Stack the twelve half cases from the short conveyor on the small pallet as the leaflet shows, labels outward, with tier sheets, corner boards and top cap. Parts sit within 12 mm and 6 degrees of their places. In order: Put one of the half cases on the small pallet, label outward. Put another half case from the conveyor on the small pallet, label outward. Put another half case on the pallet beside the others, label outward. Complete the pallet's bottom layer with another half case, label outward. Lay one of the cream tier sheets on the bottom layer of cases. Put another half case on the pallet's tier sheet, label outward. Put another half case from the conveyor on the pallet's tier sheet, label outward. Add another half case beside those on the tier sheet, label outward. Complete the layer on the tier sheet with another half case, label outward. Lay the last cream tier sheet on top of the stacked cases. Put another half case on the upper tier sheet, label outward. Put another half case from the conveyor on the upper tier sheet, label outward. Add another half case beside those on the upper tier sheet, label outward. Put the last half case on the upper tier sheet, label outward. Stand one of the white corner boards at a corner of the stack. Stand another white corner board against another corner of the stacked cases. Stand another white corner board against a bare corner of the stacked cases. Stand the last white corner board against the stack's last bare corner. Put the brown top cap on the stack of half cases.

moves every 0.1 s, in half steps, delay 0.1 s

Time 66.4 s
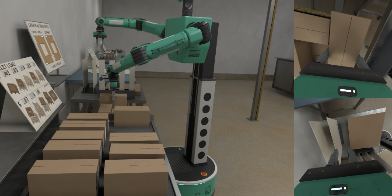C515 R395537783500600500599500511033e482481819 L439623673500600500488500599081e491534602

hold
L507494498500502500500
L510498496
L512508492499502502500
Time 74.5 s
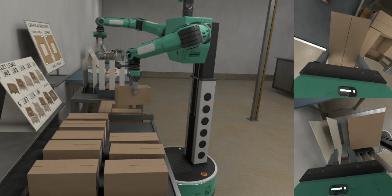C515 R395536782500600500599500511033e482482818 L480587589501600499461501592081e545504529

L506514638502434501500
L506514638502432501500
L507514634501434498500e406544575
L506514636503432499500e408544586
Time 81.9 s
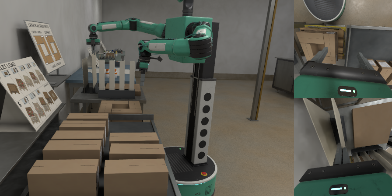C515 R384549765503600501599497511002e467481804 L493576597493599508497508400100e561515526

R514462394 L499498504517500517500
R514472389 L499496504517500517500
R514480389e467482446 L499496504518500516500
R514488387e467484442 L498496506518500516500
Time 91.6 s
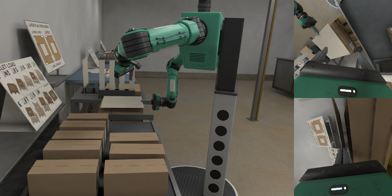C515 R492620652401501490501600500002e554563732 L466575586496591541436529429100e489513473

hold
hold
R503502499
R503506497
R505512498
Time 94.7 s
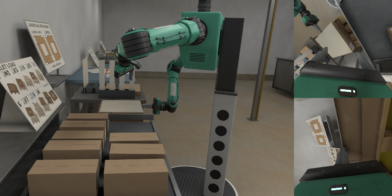C515 R494627650401500489500600500000e555567728 L466575586496591541436529429100e489513473

hold
hold
hold
R506498502 L494502489498496499500
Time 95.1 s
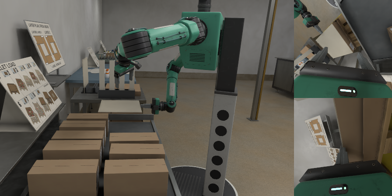C515 R492627650401500489500600500000e554567727 L466575586496591541436529429100e489513473

R510498502 L484508476495490496500
R519500501 L470516456490482492500
R527500502e505500504 L457524440485474488500
R538498507 L441532421482466486500
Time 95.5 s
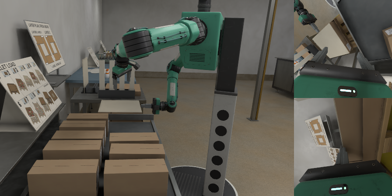C515 R494627650401500489500600500000e555567728 L462577581496592538442529424100e490513472

R546496509e533506515 L431536408478460485500
R559498515e554508521 L426538400477456487500
R567496522499500502533e554502526 L426540398477454489500
R567492526e544492526 L428538399476454490500
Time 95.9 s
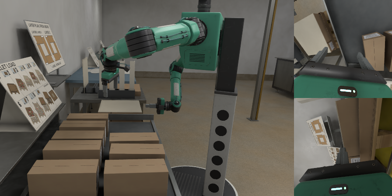C515 R503627652401500489500600500000e562568731 L448585562498597523469521407100e493512469

R566492528 L429538403475456492500
R562492529e547490527 L435534414479460494500
R552494527e554492526 L446528429483466495500
R538494519e540494518 L464516449486476499500
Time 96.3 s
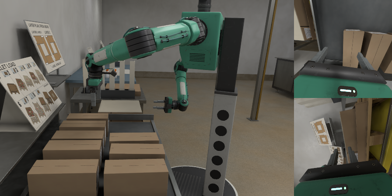C515 R518625659401500489500600500033e575566738 L432594539500600505504505400100e492513471

R527496513 L478510468491486501500
L491504486496494500500
hold
hold
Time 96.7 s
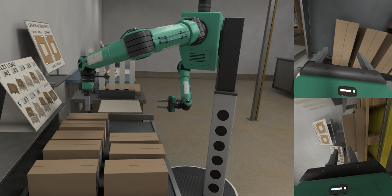C515 R522625661401500489500600500033e578566739 L428596533501600500513500401100e491513471

hold
hold
hold
L502510501499500502495
L500526500
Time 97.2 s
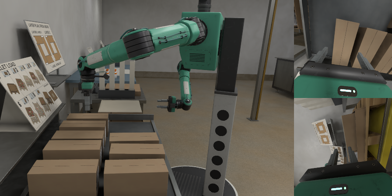C515 R522625661401499489499600500033e577566739 L427596533501600499513499401100e491513472

L500546500
L499558502
L500562500
R504498501 L500558500
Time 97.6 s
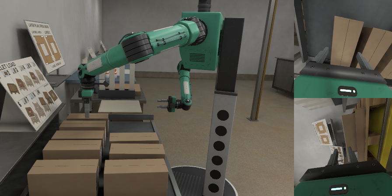C515 R522625661401499489500600500033e577566739 L427609533500600499513499401095e489518474

L503542499
L504526501
L503510503
hold
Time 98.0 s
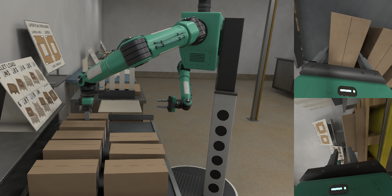C515 R522625661401499489499600500033e578566739 L427616533500600499513499401095e488521476

hold
L501498498499500502472
hold
L503498499500500500500
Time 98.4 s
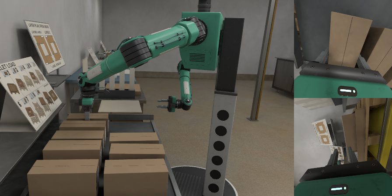C515 R522625661401499489499600500033e578566739 L427616533500600499513499401080e488521476

hold
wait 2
R499490513500500496500 L502484501e496488500
R498478527499502491500 L503468503
R497462551498506484500 L503442510
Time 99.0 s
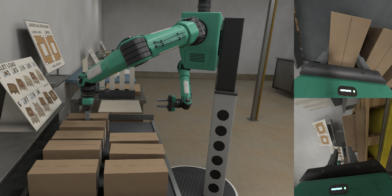C515 R522624662401502489502600499033e578565740 L427615533500600499513499401081e488520476

R498448570494508478500 L509424521
R496432591491510473500e540392578 L513422544
R494422603491510468500e553372577 L518434568
R493418609492512467500e571358571 L525458594
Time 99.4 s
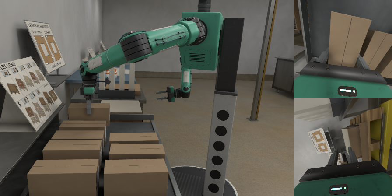C515 R520612678402519495519598495033e584549753 L429602539500600499513499401081e488516474

R494418607492512467500 L531476611500502500500
R493416609492512465500 L537488624
R493420605492512467500 L535490624
R492430596493510469500 L534492615e451526569
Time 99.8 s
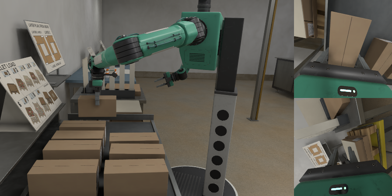C515 R518593704412547502546588485033e609512765 L435598566500600499513499401081e477521487

R487440587494510472500 L532494603e456522567
R483444581493510474500 L529494595e460522568
R481452576492508476500 L525492589e463518567
R478458573494508478500 L523492582502502501500e468516565
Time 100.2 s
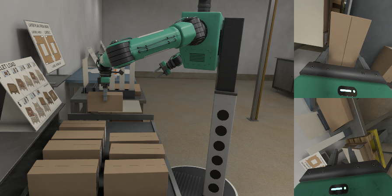C515 R515582720421562505559578479033e623502763 L441598585500600498513499401081e471525497

R476458572494508478500 L524494580e472516566
R475456574494508476500 L527494584e473520573
R476454577493508474500 L527492590e473518580
R473452584494510472500 L528492597e473516590
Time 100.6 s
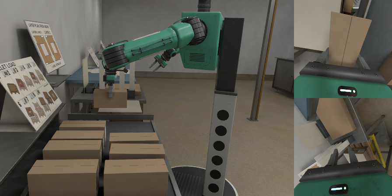C515 R508572739435576506572564471033e628499761 L446598606500600499512499401081e463530516

R466446596493512469500 L532492609e474516604
R463438606492512467500 L535492624501502498500e479518619
R463436606491510464500 L536492626e486516623
R464434606491512464500 L537492624e492512624
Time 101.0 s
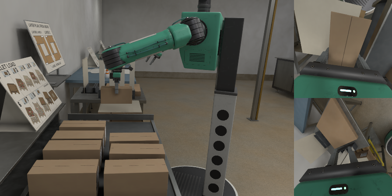C515 R500561761456589506582543462033e617499764 L453597631501600499511498401081e459533539

R465434605492512465500 L538492622e500510625
R463432604492512465500 L537492624e508506628
R463432606492512465500 L537492624502502501500e516502627
R467438599494512467500 L533492612e521500616
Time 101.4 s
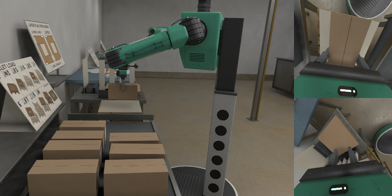C515 R493549781477597502586522454033e602497767 L459597655501600499511498401081e459535559

R470444587495510470500 L530490598e524498602
R479456565497508475500 L523492572e522496580
R488468542500506483500 L516492547e517496554
R496482522504504491500 L508492523e511498532
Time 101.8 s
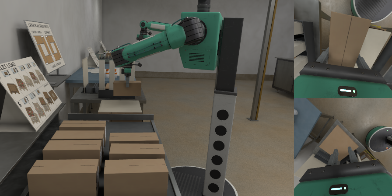C515 R487538798496600498586502448033e578492766 L465597674500600499511499401081e464535580

R501492509 L505492509e506498517
R502496501503502499500 Le503498510
hold
hold
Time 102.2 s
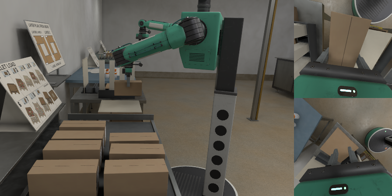C515 R486537800499600499585500447033e573490765 L465597677500600499510499401081e466535584

hold
L500492496
R502496494 L498492493
hold
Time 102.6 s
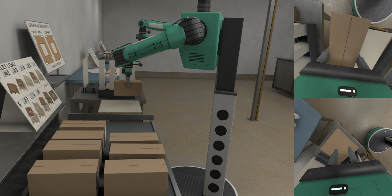C515 R486537800499600499585500447033e573491765 L465597676500600499510499401081e465535583

R502496494
hold
hold
L500502494
L499514491
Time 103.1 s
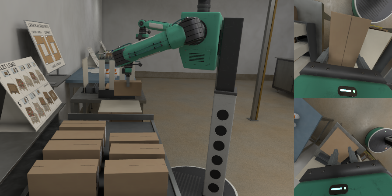C515 R486537800499600499585500447033e573491765 L465597676500600499510499401081e465535583

L496530488499500502500
L494542489
L494544489
L496536490
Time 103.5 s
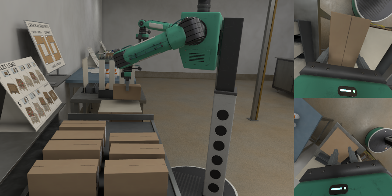C515 R486537800499600499585500447033e573491765 L464605674500600499510499401081e466538582

L497522492501498503500
L500510494e502502505
L501498496500500500500e500496506
Le502498507
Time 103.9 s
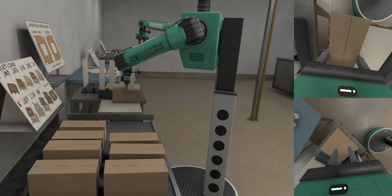C515 R486537800499600499585500447033e573491765 L463610673499600499511499401081e467541581

hold
hold
L503500497500500500519
L503498497
hold
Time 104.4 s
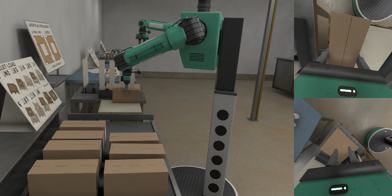C515 R486537800499600499585500447033e573491765 L463611673499600499511499401089e467541581

L501494498
L501484498
L501468496
L502446490
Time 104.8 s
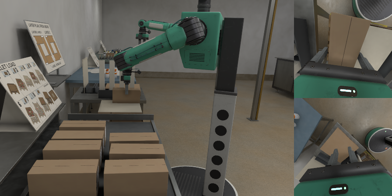C515 R486537800499600499585500447033e573491765 L463609673499600499511499401100e467540581

L504428480e478466485
L506426457
L508438430
L512462399
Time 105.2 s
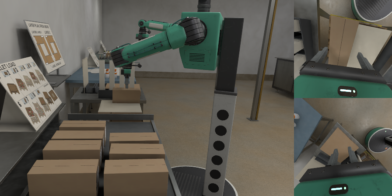C515 R486537800499600499585500447033e573491765 L464596669499600499511499401100e463534576

L516484377
L519498365e488502377
L519502359e495496371
L518504361e505496369
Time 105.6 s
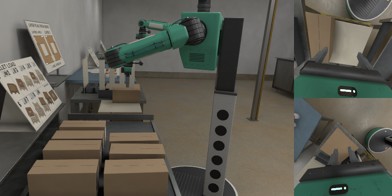C515 R486537800499600499585500447033e573491765 L466591646499600500511500401100e459534553

L519506359e515496368
L521506360e523490365
L519504359e531482366
L519504359
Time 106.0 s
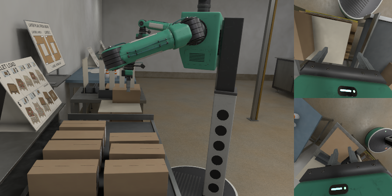C515 R486537800499600499585500447033e573491765 L470592617499600500511500401100e461532524

L520506357
L520504357
L520502362
L520504362
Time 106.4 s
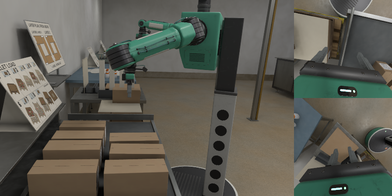C515 R486537800499600499585500447033e573491765 L474593587499600499511500401100e473527495

L518504361
L518504361
L520504362500498500500
L520502362
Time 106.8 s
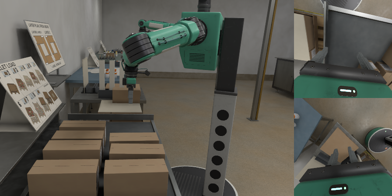C515 R486537800499600499585500447033e573491765 L478594555499600499511499401100e500511465

L520502362
L518504361
L518504361e611424464
L518502363e604428477
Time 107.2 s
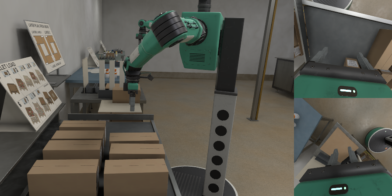C515 R486537800499600499585500447033e573491765 L482595529499600500512500401100e519497455

L520502364e595438488
L520502362e583442496
L519502365e571448500
L518502378e557462503
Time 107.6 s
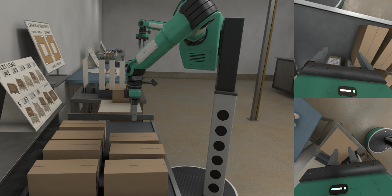C515 R486537800499600499585500447033e572491765 L486595496499600500512500401100e544480451

L514502398
L510502426
L506500451498498499500
L504500478
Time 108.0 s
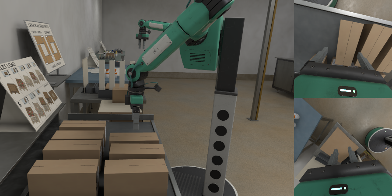C515 R486537800499600499585500447033e572491765 L489596478499600500512500401100e550476452

L503498493
L503498499500500500500
hold
hold
hold
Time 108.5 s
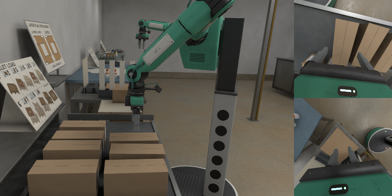C515 R486537800499600499585500447033e572491765 L489596475500600499513499401100e551475452

hold
L501500503
hold
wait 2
L502510501500500500496
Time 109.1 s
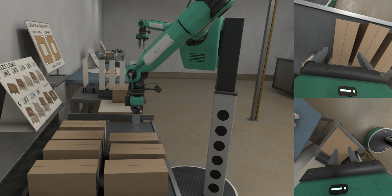C515 R486537800499600499585500447033e572491765 L489596475500600499513499401100e551475452

L500524500
L498544499
L497556497
L498558499
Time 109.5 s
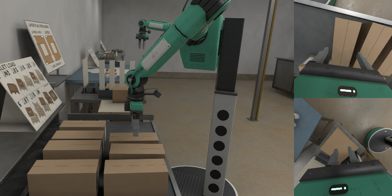C515 R486537800499600499585500447033e572491765 L489604475500600499513499401096e544479451

L501554498500500500500
L503540499
L503524499
L502510501
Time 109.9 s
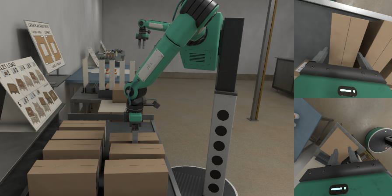C515 R486537800499600499585500447033e572491765 L488613475500600499512499401096e539483451

hold
hold
L503498499500500500471
hold
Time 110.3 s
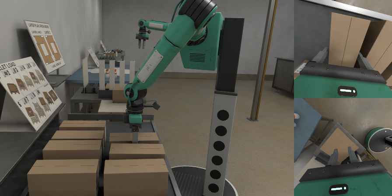C515 R486537800499600499585500447033e572491765 L489614475500600499512499401096e538484451

hold
hold
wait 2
L502484501
L502464501
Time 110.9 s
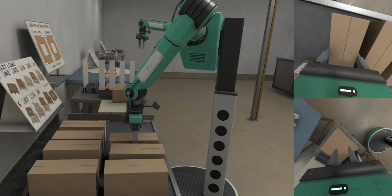C515 R486537800499600499585500447033e572491765 L489614475500600499513499401081e538484451

L500432500e548472499
L500400500e566462502
L502378505500502500500e575454506
L500374511499506502500e569456510
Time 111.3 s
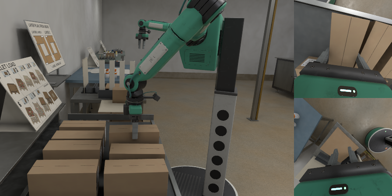C515 R486537799499600499585500447033e572491765 L488602475501600499513499401081e547478451

L493392528499518502500
L485422550499532502500
L476458577500550500500
L471486596500562500500
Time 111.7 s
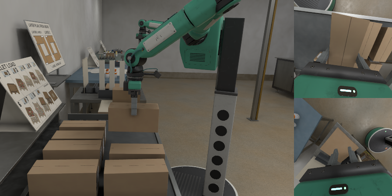C515 R486537800499600499585500447033e572491765 L486579483500600499495499400081e555472453

L467502610502570501500
L465508615501572503500e412560493
L467510616501572503500e403572500
L467508616502572501500e398578507
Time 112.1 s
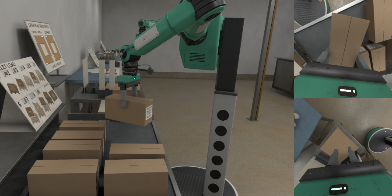C515 R486537800499600499585500447033e572491765 L480580503500600499452499412081e542480451

L466508618502574501500
L464510619501574503500
L467510616501572503500
L466510618502574501500
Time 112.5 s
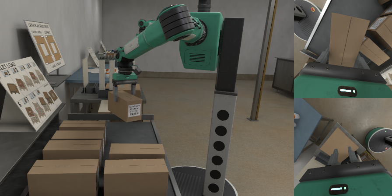C515 R486537800499600499585500447033e573491765 L471584531499600499410499456081e513501457

L466508618502574501500
L466508618501574503500
L466510618501574503500e399568587
L466510618499574502500e402558595
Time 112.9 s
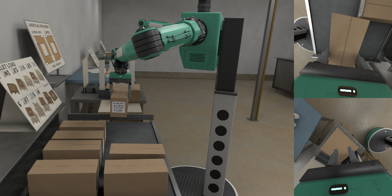C515 R486537800499600499585500447033e573491765 L464587553499600500400499503081e497514467

L467508616499572502500e411550600
L468508614502572501500e421540602
L468508614502572501500e428532605
L467508616502574501500e432526611
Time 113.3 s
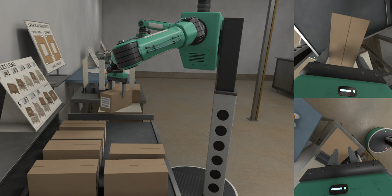C515 R486537800499600499585500447033e573491765 L456590578499600500417499555081e478525488

L468508614501572503500e441520612
L468508614501572503500e449516613
L471506600502564501500e460508602
L475504585502556501500e469502589
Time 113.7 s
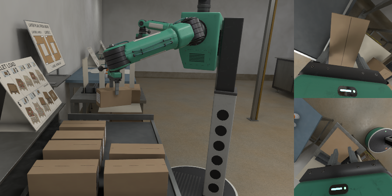C515 R486537800499600499585500447033e573491765 L449594603499600500457499590081e465530511

L481502559502540501500
L488498536502524501500
L495496513502510501500
L500494500
